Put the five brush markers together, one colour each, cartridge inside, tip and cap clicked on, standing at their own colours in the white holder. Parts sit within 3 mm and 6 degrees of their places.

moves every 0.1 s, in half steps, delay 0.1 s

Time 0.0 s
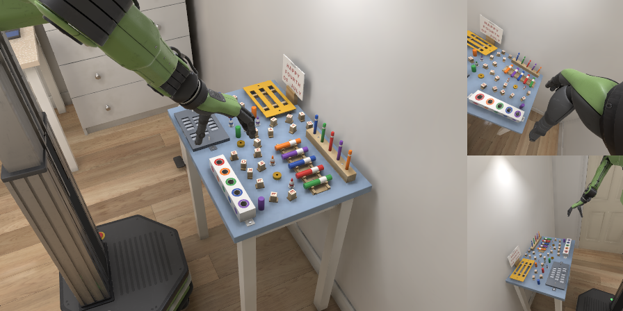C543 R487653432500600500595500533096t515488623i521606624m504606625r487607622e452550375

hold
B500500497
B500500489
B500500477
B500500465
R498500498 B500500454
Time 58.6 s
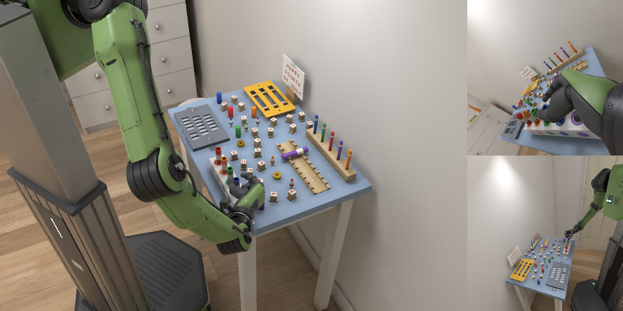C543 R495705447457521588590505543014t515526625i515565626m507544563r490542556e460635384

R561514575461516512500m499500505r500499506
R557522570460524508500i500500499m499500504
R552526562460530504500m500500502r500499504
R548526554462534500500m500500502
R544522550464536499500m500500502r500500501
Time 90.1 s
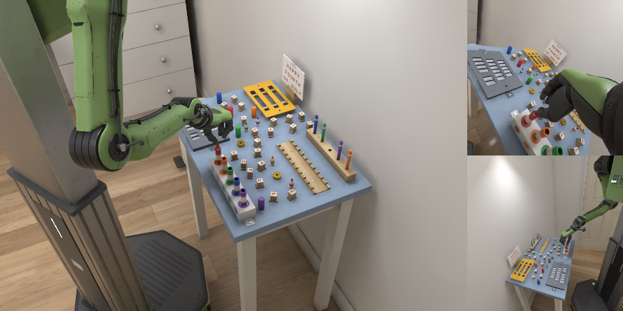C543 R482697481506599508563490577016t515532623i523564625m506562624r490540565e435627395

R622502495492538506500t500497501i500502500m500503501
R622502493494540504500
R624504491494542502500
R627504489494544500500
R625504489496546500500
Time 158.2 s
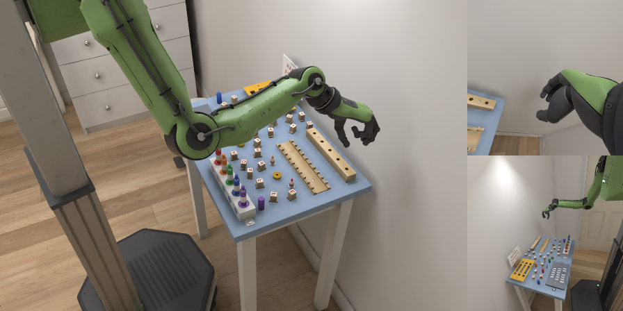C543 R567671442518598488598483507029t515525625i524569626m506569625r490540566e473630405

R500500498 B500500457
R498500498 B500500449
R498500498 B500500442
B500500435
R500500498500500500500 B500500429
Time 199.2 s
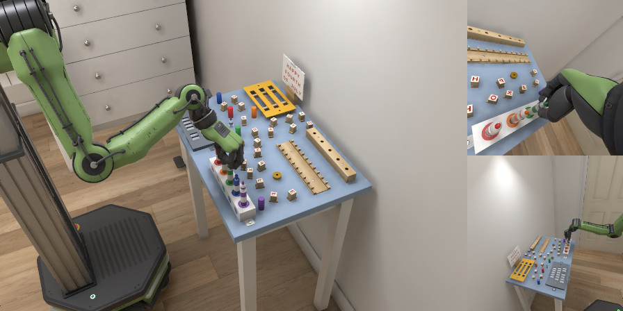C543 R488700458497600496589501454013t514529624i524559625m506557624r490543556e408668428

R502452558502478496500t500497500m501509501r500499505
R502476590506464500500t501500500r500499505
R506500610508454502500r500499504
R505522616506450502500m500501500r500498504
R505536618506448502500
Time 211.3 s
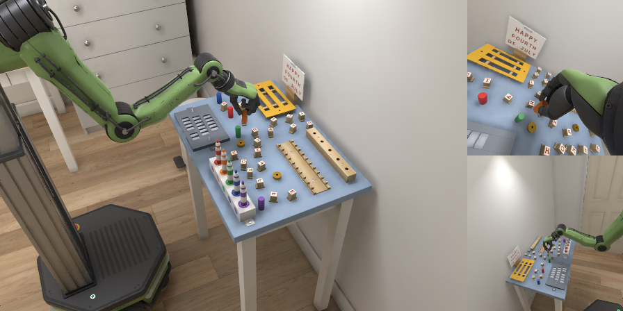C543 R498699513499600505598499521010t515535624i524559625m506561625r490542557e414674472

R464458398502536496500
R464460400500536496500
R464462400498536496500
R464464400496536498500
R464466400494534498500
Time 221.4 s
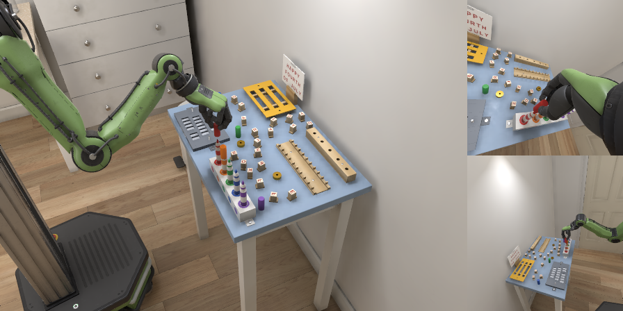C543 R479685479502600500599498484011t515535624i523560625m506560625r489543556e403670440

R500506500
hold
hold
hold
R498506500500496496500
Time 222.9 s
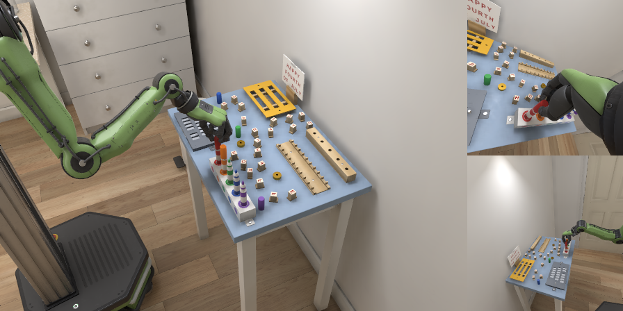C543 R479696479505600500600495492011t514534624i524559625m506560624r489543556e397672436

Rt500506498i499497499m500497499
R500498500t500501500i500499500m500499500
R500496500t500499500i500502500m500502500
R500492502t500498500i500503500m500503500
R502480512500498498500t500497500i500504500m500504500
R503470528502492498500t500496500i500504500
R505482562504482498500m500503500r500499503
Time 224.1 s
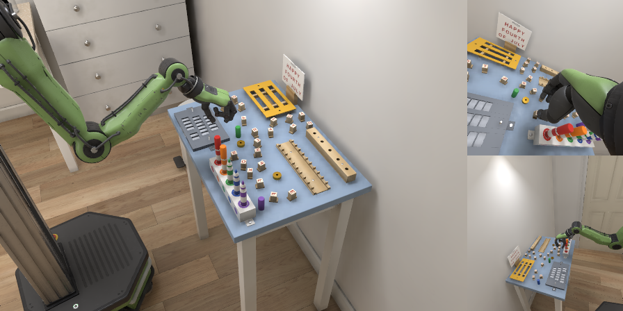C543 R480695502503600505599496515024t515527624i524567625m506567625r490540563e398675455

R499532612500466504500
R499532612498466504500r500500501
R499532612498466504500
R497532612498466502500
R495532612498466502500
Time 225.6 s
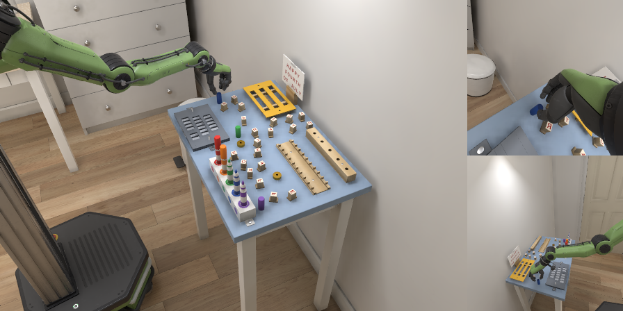C543 R476716570500600500565500576025t515527624i524567626m506567625r490540566e408654503

hold
R500514500t500503501i500495500m500497501
R500526498500502500500i500494500m500496501
R500526498t500504500i500494499m500496500
R500516500t500506500i500493500m500494500
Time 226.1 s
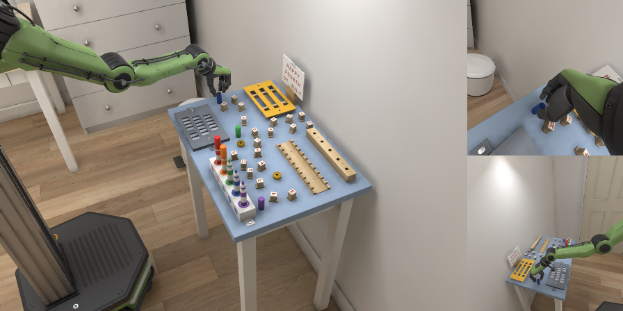C543 R475719570500600500565500576020t515529625i524564626m506565626r490540566e409653503

R500508500t500506500m500494500
Rt500502500i500495500m500495500
Rt500504499i499498499m500499499
R500498500t501510497i499496498m500497498r500500498
R500476500t501516495i499494498m500495497r500500497
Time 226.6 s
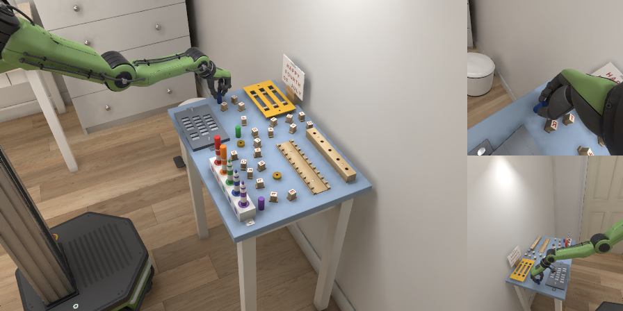C543 R476721570500600500566500575012t515531625i524558626m506560626r490540566e409653503

R502450494500502502500i499493498m500493497
R510448462500510504500t501515495i498492497m500492497r500500497
R519462427500522506500r500500497
R524474399500530508500
R526474391502536508500r500500497
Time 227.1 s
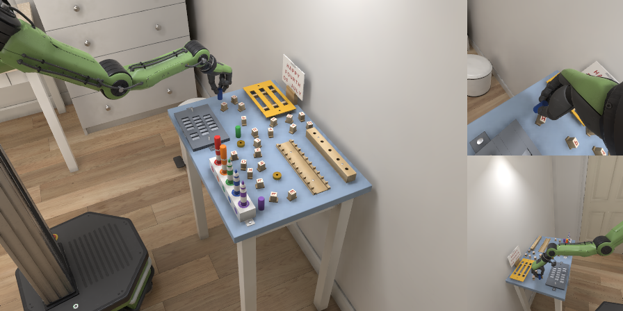C543 R477712563498600500571502570010t515533624i523558625m507560626r490540561e406658498

R525474387502540506500
R523472387502542506500r500501497
R521472387502542504500
R521472387502542504500
R519474385502542502500r500501499
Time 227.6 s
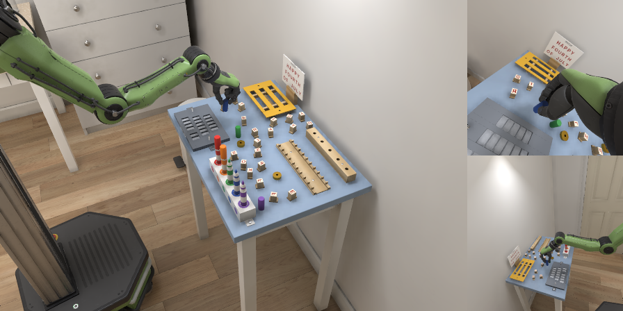C543 R484705535493600504591505542010t515533624i523558625m507560626r490541557e405667482

R517472385500544502500
R515472385500544502500
R515470386500544500500m499492496r500501499
R515472386500544498500
R513472386498546498500
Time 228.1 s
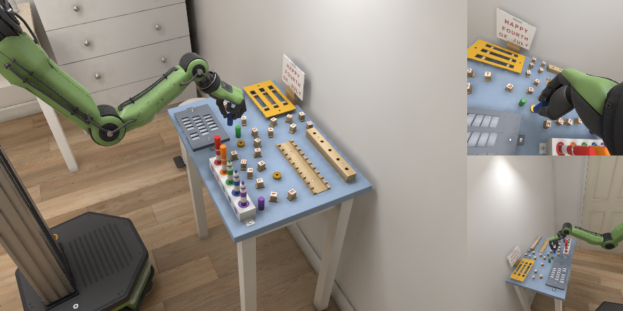C543 R488698506494599509600506505010t515533624i523558625m506560626r490542556e407670463

R511470386498546498500t501514496i499493498m500493497
R511470386496546498500t501515495
R509472384494546498500
R507472386494546498500
R503472386492546498500m500492497
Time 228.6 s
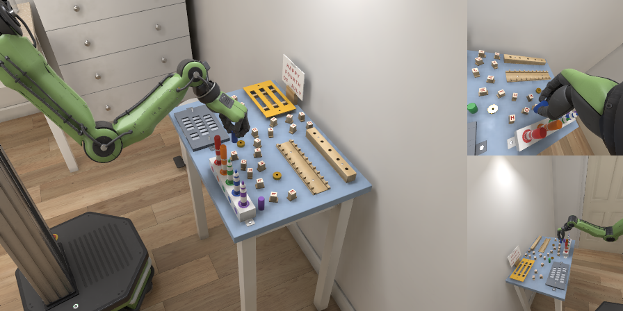C543 R492691477500600508594503465010t515533624i524558626m506560625r490543556e410667443

R499474388490546498500
R496478396488542500500
R496484410488534502500
R496494444492520502500
R497504478
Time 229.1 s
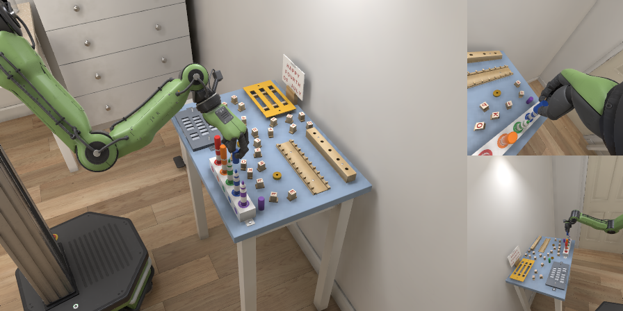C543 R493685450503600500574498433010t515534624i524558626m506560626r490543556e413660428

hold
R498504500
hold
hold
hold
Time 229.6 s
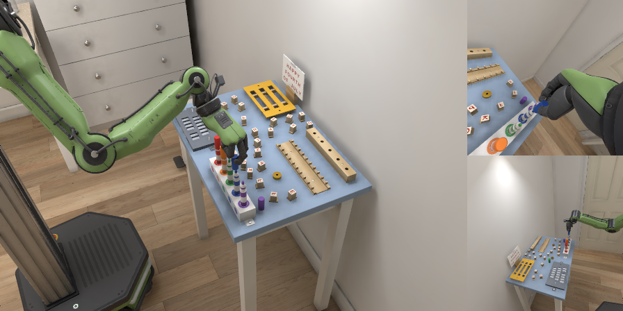C543 R492686447502600498572497431010t515534624i524558626m506560626r490543556e413659427

R502506502500498502500
R504514502500496502500
R502528502500492502500
R500536500500490500500
R500538500500492500500
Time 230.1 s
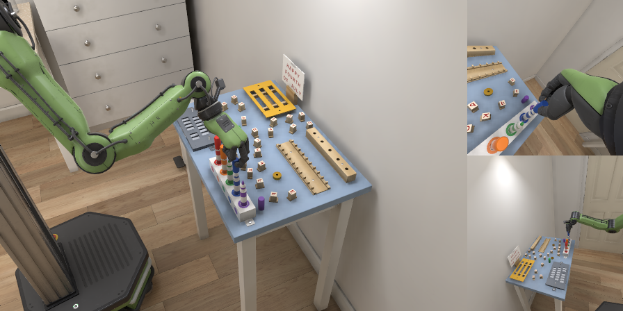C543 R493690448501600498575498433010t515534624i524558626m506560626r490543556e412660427

R500532500500492500500
R500522500
R498514500500496500500
hold
hold
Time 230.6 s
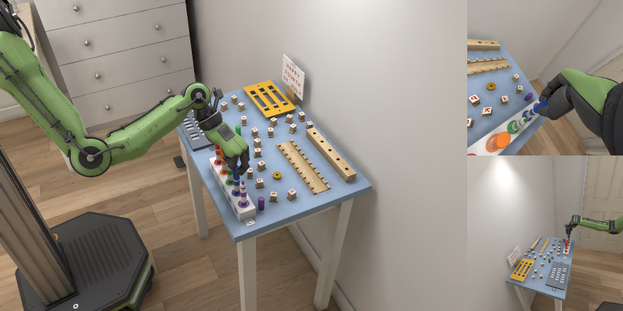C543 R493696447501600498578497437010t515534624i524558626m506560626r490543556e409662426

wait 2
Rt500507498i499496499m500496498
R500498502t500499500i500499500m500499500
R500496502t500499500i500502500m500502500
R502492502t500498500i500503500m500503500
R512478506500498500500t500497500i500504500m500504500
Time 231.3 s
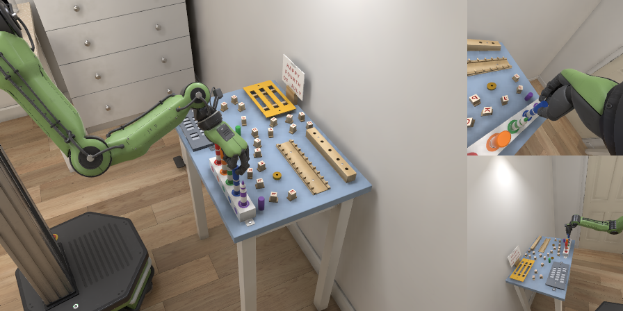C543 R492695448501600498578498437014t515531625i524559626m507562626r490543556e409662426

R523472513498494504500t500494500i500508500m500507500r500499502
R548500512495484518500t500496500m500504500r500499505
R566540503493476532500r500499505
R567572485491472536500r500499506
R553586468491470534500r500499505
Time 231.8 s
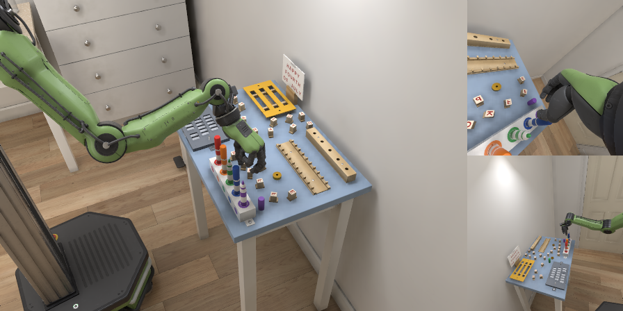C543 R502697449487599493585507447026t515526625i524568626m507567626r490542561e418659435

R538586459493472526500r500499504
R526576461495474518500
R515556473496480510500i500499500r500500501
R507532486498488504500r500500501
R500514496
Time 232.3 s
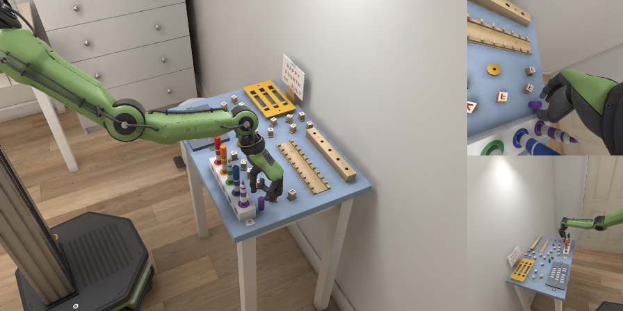C543 R510715441471594483591521465026t515526625i524568626m507567626r490540565e429651445

hold
R498500500
hold
R500500500t500503500i500495500m500497500
R500512500500496500500t500506500i500493500m500494500
R500526500500492500500i500493500m500494500
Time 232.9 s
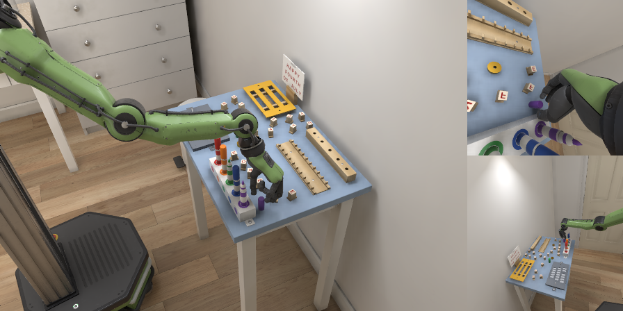C543 R510716441472594483592521466024t515527625i524566626m507567626r490540566e429651446

R498528502500490500500t500505500i500492500m500494500
R500520502t500505500i500493500m500494500
R498512500500496500500t500500499i500492499m500499499
R498508500t501507498i499497498m500497498
Rt502514496i499497498m499496498r500500497
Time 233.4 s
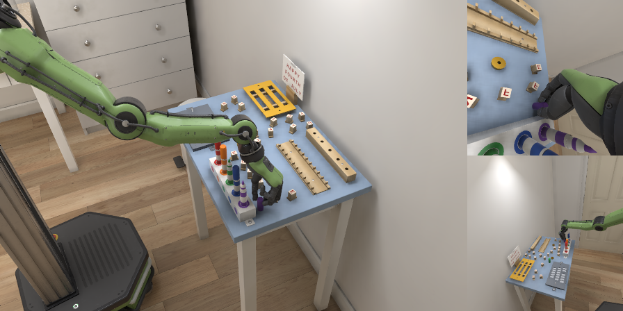C543 R510721441473594481594521471012t515530625i524555626m507559626r490540566e429651447

R500502500t502519495i498496498m499494498
R500484500498500500500r500500497
R498462500496502498500t502516495m500492497r500500497
R496436498496512496500t501510497i499495498m500493497
R490420496500524492500t501509497r500500497
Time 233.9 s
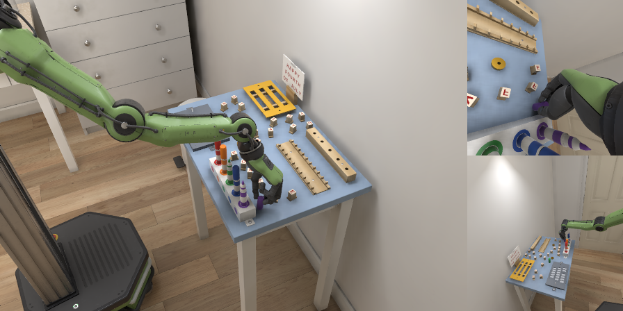C543 R510718441474594480594520471010t515534624i524556626m506561626r490540562e428652445

R484408493503540486500t500510497i499494498r500500497
R478404493505550482500t501512496m500492496
R472402491507556480500t501514496i499494498r500501497
R466404489507558478500t501515495i498493497m500491496
R457426486505558482500
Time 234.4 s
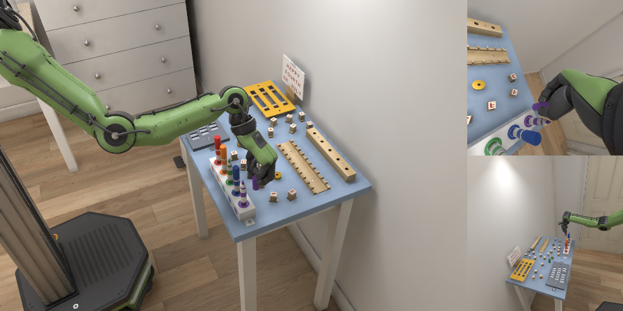C543 R506695440481598490580510441010t515533624i524556626m506560626r490541558e424653436

R449456484502552488500r500501499
R461486486500536496500i499494498
R482502493
R498508498t500512496i499495498m499492497r500501500
Rt500510497i499496498m499493497
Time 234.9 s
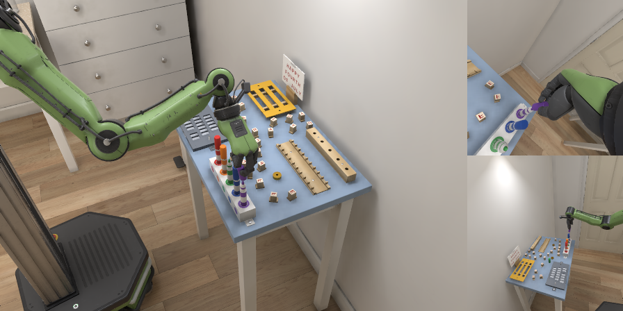C543 R497685437489599498555505416010t515533624i524556626m507560626r490542556e422654431

Ri499496499
hold
hold
R504502502498482512500
R508502502495468520500
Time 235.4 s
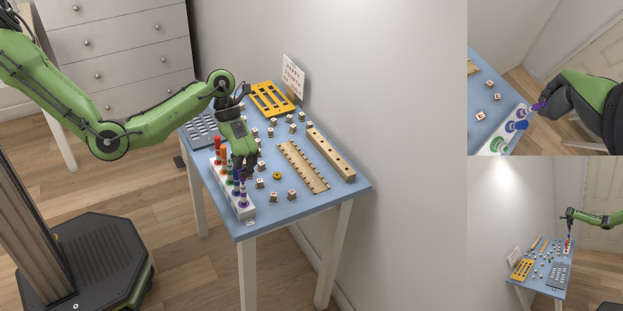C543 R497686437488599498555505417010t515533624i524556626m506560626r490543556e422654431

R508502502495468520500
R504500502495476514500
R500502502498486508500
hold
R500502500
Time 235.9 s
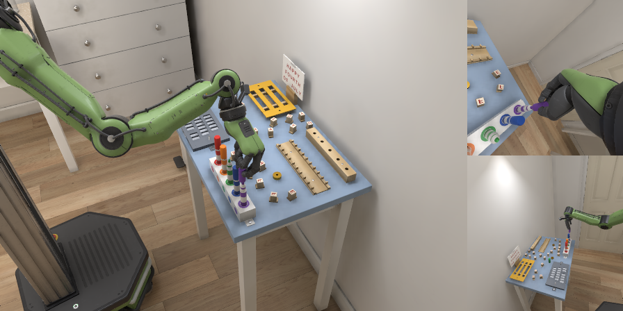C543 R498686437476597490571510430010t515533624i524556626m506560626r490543556e424653433

hold
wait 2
R500504500502504496500
R500510500502508494500
R500522502502504496500
R498534502500496500500
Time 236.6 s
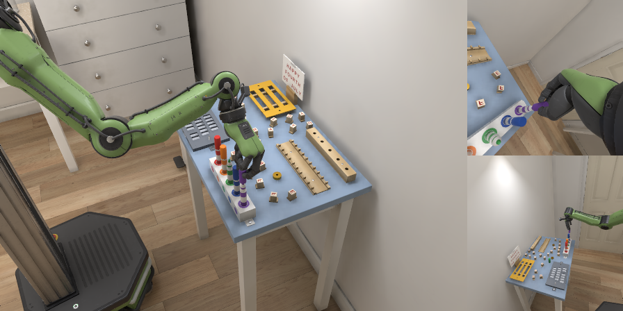C543 R498688437478597492569509428010t515533624i524556626m506560626r490543556e423653433

R498538502500492500500t499510497
R500532500500492500500
R500522500500494500500
R500512500
R500506502
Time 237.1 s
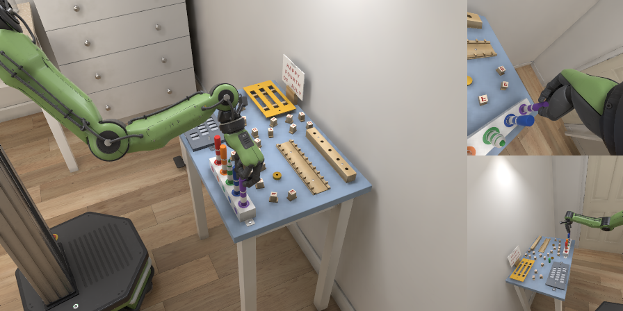C543 R498696437478597491573510432010t514533624i524556626m506560626r490543556e421655433

hold
Rt500511496i499496498m500492496
R500502500t500513496i499495498m500491496
Rt500511497i499496498m500493497
R500500500t500504499i500499500m500498499
Rt500499500i500501500m500501500
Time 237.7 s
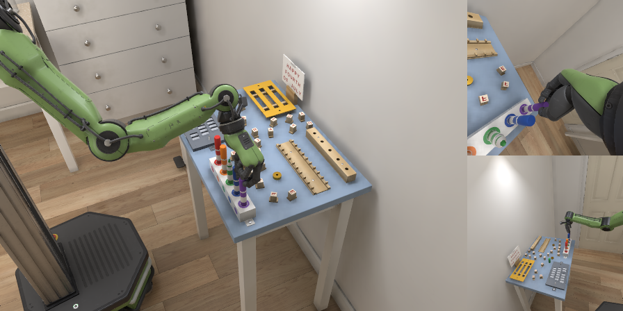C543 R498696437478597491573510432010t514532624i524555625m506560625r490543556e421656433

Rt500498500i500503500m500503500
R500500500t500497500i500504500m500503500
Rt500496500i500505500m499504500
Rt501495500i500510500m500505500r500498504
Rt501497500r500497506
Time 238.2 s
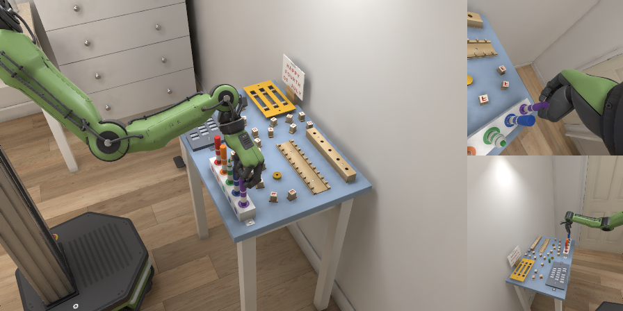C543 R498696437478597491573510432018t514529624i524559625m506564625r490543556e421656433

Rt501499500r500497507
Rr500499506
hold
R500498500
R500492502500498500500
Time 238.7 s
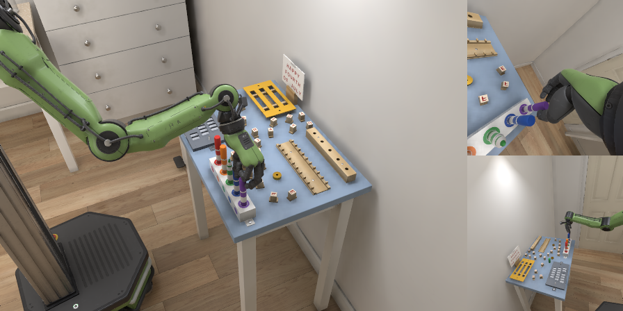C543 R498696437478597491573510432027t515526624i524568625m506568625r490540565e421656433

R501474514500494498500
R505462532502488498500
R505472568506474496500
R504496600510460496500
R501518616512454498500
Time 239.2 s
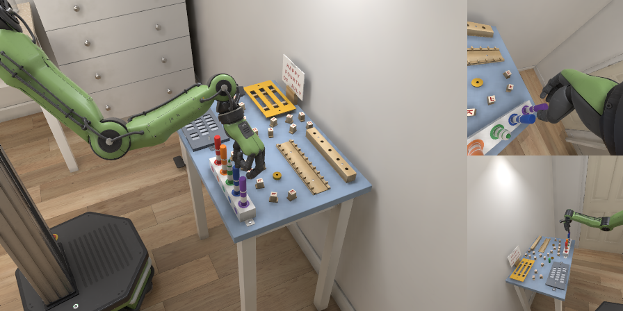C543 R499690444481598490579509439027t515526624i524568625m506568625r490540565e421656435

R499528618512452498500
R497536618512452496500
R493540616510454496500
R493542614510454496500
R491542616510456494500
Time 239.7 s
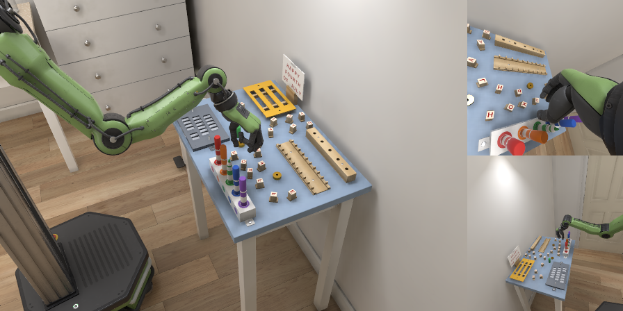C543 R498697473486599493597512478027t515526624i524568625m506568625r490540565e417663448

R491542618510456492500
R489542616508456492500
R489542614508458492500
R487542614508462492500
R488538606508466490500
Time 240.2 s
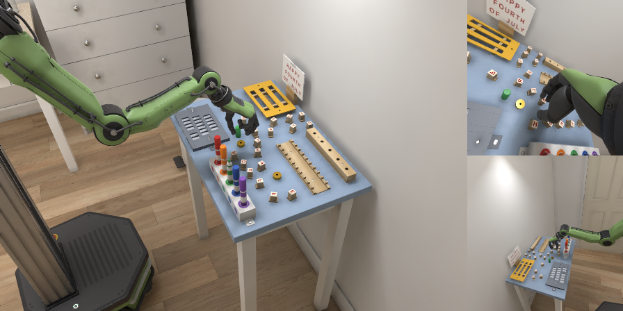C543 R495708502494600496598507517027t515526624i524568625m506568625r490540565e411668463

R488532590506472490500
R492524554504484494500
R497518522
hold
hold
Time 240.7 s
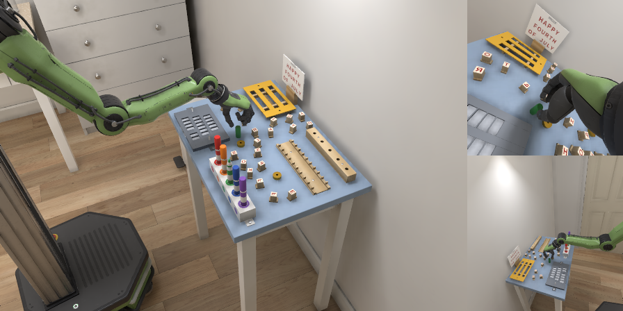C543 R493716520500600500593500536027t515526624i524568625m506568625r490540565e408668473

hold
hold
R498514500t500505500i500495500m500495500
R498526500500498500500
R498528500i500495500m500495500
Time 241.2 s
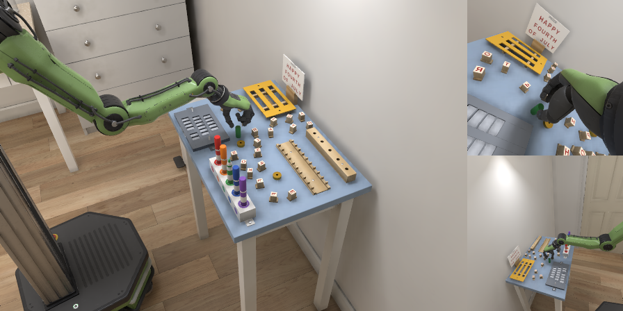C543 R493717520500600500593500536025t515527624i524567625m506567625r490540565e408668473

R500518500t500504500i500495500m500495500
Ri500495500m500495500
R500502500t500504500i500495500m500495500
Rt500499500m500500499
R500496500t500506498i499498499m500497498
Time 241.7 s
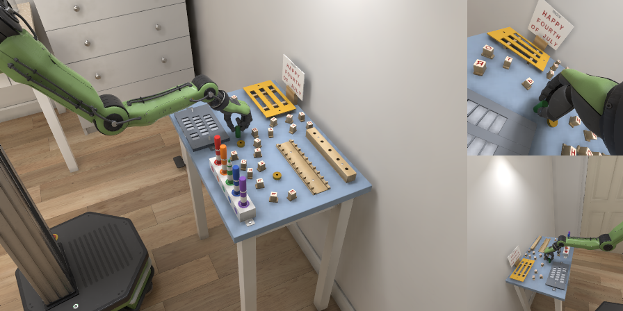C543 R493721520500600500593500537013t515532625i524559626m506560626r490540565e408668473

R500474500t501512496i499496498m500495497r500501498
R500448494500502500500t501514496r500500497
R502436462500514500500t501510497r500500497
R501440426500526502500r500500497
R500442404502536502500i498495498r500500497
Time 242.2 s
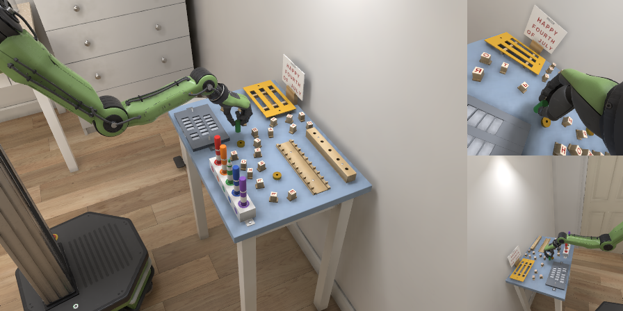C543 R493713518500600500594500534011t515533624i524559625m507560625r490540563e408669471

R498442396502540502500t501511497m499494498
R496440394502544500500t501513496i498494498r500501497
R494440394502546498500m499493498
R494442394502546498500r500501497
R492444394500548498500i499493498r500501498
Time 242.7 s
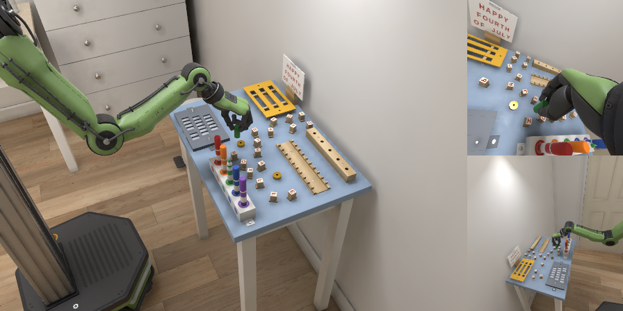C543 R493698492500600503600500499011t515533624i523559625m506559625r490541558e408670453

R488446391498550498500
R484452391496550498500
R478466399494546502500
R473482415492538506500
R480496447492522506500
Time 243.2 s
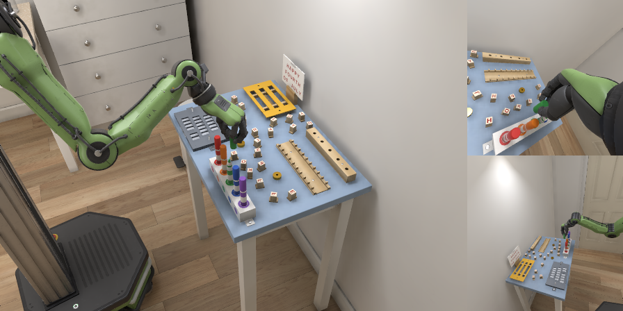C543 R490685465503600501590498457010t515533624i524559625m506559626r490542556e410664434

R493504478t500511497i499495498m500495497r500501499
R500506496t500508498i499496499m500496498
hold
hold
Rt500509497
